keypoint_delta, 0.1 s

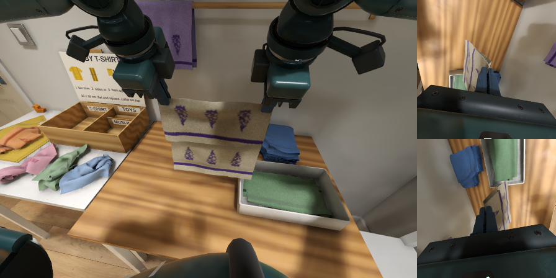R 120 155 294, 9 88 46, -15 47 -87, 2. L -98 157 329, 8 88 47, 16 -47 87, 2. Base. Head 10 40. Camera 1300, 0 64 77, 100 0 0

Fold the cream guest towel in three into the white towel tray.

R535498490499500498501496506 L534498491501500498503496506 B500500500
